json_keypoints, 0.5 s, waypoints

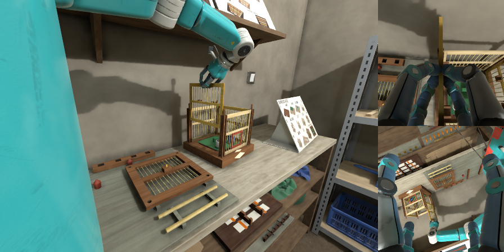R 369 -202 435, -15 62 -77, -39 68 62, 126, tips 0 -73 123, 72 0 123, 0 72 123, -72 0 123. L 578 598 351, -5 78 -62, 67 49 56, 6, tips 0 10 122, 10 0 122, 0 -10 123, -9 0 123. Base. Head 55 16. Camera 130 77 357, 55 79 -28, 82 -57 0
{"right": {"points": [386.7, -276.9, 527.1, 397.2, -251.9, 389.2, 339.9, -153.0, 480.2], "thumb": [0.0, -72.6, 123.2], "index": [72.4, 0.0, 123.3], "middle": [0.0, 72.4, 123.3], "ring": [-72.4, 0.0, 123.3]}, "left": {"points": [584.8, 504.4, 425.0, 586.9, 604.7, 358.0, 569.7, 592.1, 343.5], "thumb": [0.0, 9.5, 122.5], "index": [9.8, 0.0, 122.4], "middle": [0.0, -9.7, 123.2], "ring": [-9.4, 0.0, 122.9]}, "base": [0.0, 0.0, 0.000], "head": [0.960, 0.281]}

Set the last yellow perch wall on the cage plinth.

{"right": {"thumb": [0.0, -72.5, 123.2], "middle": [0.0, 72.3, 123.3]}, "left": {"points": [584.7, 504.5, 349.5, 585.0, 603.4, 280.8, 571.7, 593.7, 269.6], "thumb": [0.0, -4.2, 114.2], "index": [-11.1, 0.0, 107.5], "middle": [-2.0, 12.3, 109.2], "ring": [13.2, 0.0, 108.0]}, "base": [-0.1, 0.0, 0.000]}
